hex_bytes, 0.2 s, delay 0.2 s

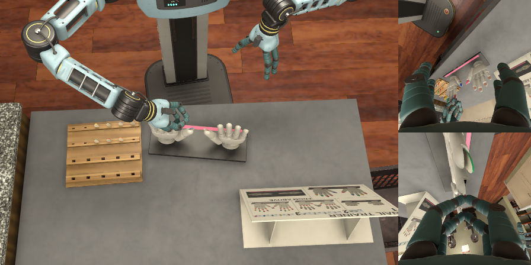R -59 1235 518, 62 77 16, 1 -20 98, 0, tips 18 -5 130, 19 8 130, -19 5 130, -19 -5 130. L 168 1170 687, -19 96 -19, 71 0 -71, 112, tips 18 66 131, 19 -66 131, -19 -66 131, -19 66 131. Base. Camera 1445, 0 93 36, 100 0 0

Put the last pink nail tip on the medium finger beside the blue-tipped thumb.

7FF800808800800800FFF8008008008007F97F38007F97F28008077F2800800800800800800000800800800800800800800800800800800800800800800
